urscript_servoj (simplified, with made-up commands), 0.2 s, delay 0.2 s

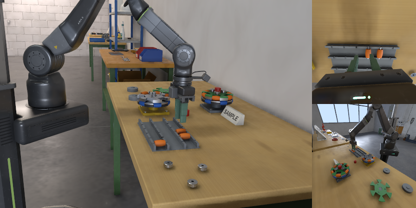R joints 61 50 80 0 50 -28, 262 -508 65, 0 0 -100, -55 -83 0, 34. Torso joints 480. Base. Camera -584 -1010 388, 78 56 -27, 59 -80 3
servoj([1.0717, 0.8649, 1.3960, 0.0002, 0.8781, -0.4840])
rq_move(177)
set_torso([0.480])
set_base([0.000, 0.000, 0.0000])

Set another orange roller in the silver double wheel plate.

servoj([1.1011, 0.9069, 1.3771, -0.0029, 0.8581, -0.4051])
